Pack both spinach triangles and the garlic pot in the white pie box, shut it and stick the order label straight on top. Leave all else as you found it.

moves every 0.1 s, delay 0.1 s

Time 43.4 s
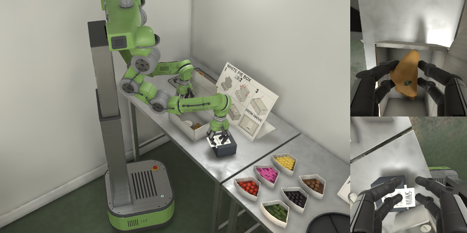C541 R550848606500600500402500478023t518480647i518520647m482520647r482480647e477800625 L509859694499600501579500562030t519523646i518477646m482475646r482524646e440812725

L504501497
hold
hold
hold
hold
L499509500
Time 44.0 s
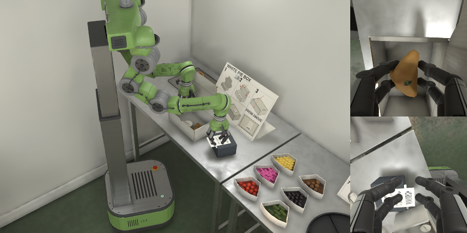C541 R550848606500600500402500478023t518480647i518520647m482520647r482480647e477800625 L511860692500600500580500560030t519523646i518477646m482475646r482524646e443812724

L499519500
L499527500
L499532500
L498533501
L498530501
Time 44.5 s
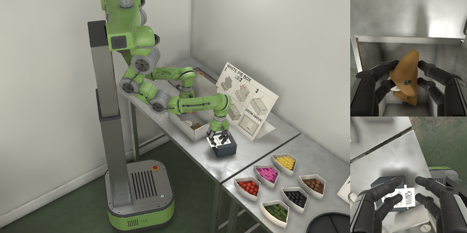C541 R550848606500600500402500478023t518480647i518520647m482520647r482480647e477800625 L512871692500600500580500560030t519523646i518477646m482475646r482524646e442816724

L499524500
L499517500
L499512500
L499510501t500499500
L499505500t500504501i500497500m500497500r500502500
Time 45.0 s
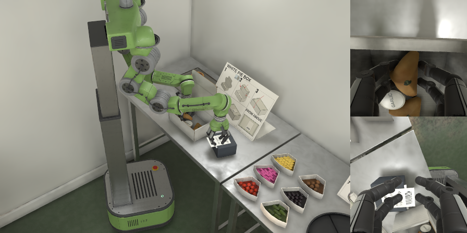C541 R550848606500600500402500478023t518480647i518520647m482520647r482480647e477800625 L511883692500600500580500560030t519523646i518477646m482475646r482524646e441818724

L499501501t500512501i500488501m500489501r500511501
Lt500517500i500482500m500484500r500517500
Lt500515500i500484500m500486500r500515500
Lt500510499i500489499m500490499r500510499
Lt500503500i500493500m500494499
